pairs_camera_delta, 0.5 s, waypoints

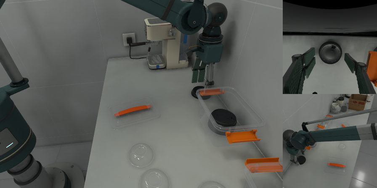R 287 -43 785, 6 81 59, 8 58 -81, 100. Camera 499, -6 -80 -59

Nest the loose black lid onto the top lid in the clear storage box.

position x=+4 y=+15 z=+8
